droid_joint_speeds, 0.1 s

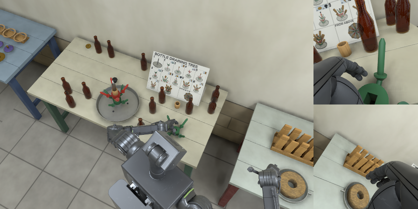R joints 138 86 -124 129 76 -72 45, 440 -330 436, 0 0 -100, 100 0 0, 81, tips 13 -10 103, 18 89 104, 3 90 105, -11 90 102, -24 88 86. L joints 6 43 -37 94 4 -41 92, 489 267 46, 23 -36 -90, -84 -55 1, 76, tips 13 4 105, 20 -84 105, 5 -84 105, -9 -34 55, -18 -33 49. Torso joints 797. Base. Camera -216 -280 1727, 38 39 -84, 70 -71 -1

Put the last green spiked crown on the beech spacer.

[0.00, 0.00, 0.00, 0.00, 0.00, 0.00, 0.00, 0.00, 0.000, 0.000, 0.000, 0.000, 0.000, 0.000, 0.000, 0.000, 0.000, 0.000, 0.000, 0.000, 0.000, 0.000, 0.000, 0.01, -0.06, -0.02, -0.13, -0.04, 0.09, 0.01, 0.06, 0.000, 0.000, 0.000, 0.000, 0.000, 0.000, 0.000, 0.000, 0.000, 0.000, 0.000, 0.000, 0.000, 0.000, 0.000, 0.000, 0.000, 0.000, 0.00]
